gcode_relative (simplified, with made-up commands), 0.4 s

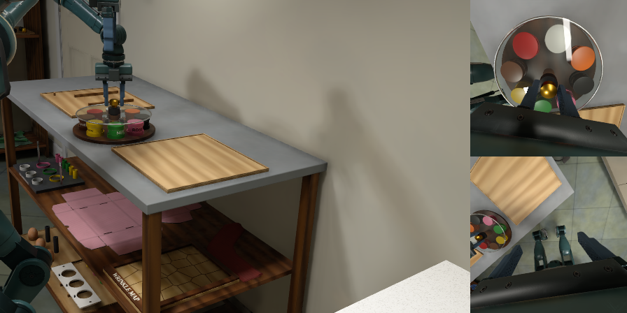R 413 -55 1168, 0 0 -100, 0 -100 0, 110. L 398 324 920, 0 0 -100, 100 7 0, 36. Base. Camera 493 -1349 1368, 17 92 -35, 99 -16 6

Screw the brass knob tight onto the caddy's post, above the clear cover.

T2 G91 G1 X0.1 Y0.0 Z0.8 A0.0 B0.0 C-16.0 S17.7
